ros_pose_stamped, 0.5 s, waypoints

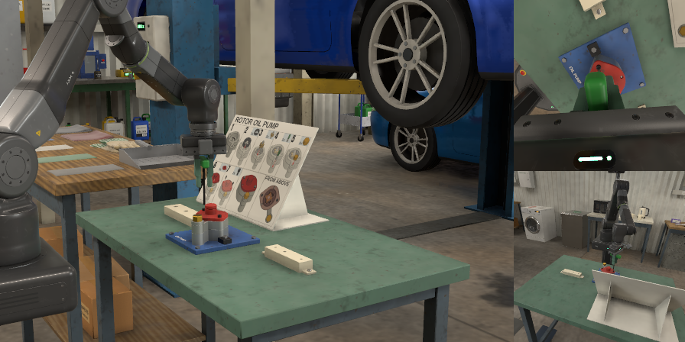R 598 206 945, 0 0 -100, 95 -32 0, 17. Base. Camera -172 -1338 1298, 51 84 -19, 86 -52 -1
pose: {position: {x: 0.5976, y: 0.2062, z: 0.9449}, orientation: {x: -0.811, y: -0.584, z: 0.000, w: 0.000}}
gripper: {position: 0.0170}
base: {forward: 0.0000, left: 0.0000, turn_left: 0.000}

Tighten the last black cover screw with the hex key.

pose: {position: {x: 0.5978, y: 0.1920, z: 0.9611}, orientation: {x: -0.425, y: -0.905, z: 0.001, w: 0.000}}
gripper: {position: 0.0000}
base: {forward: -0.0001, left: 0.0000, turn_left: 0.000}
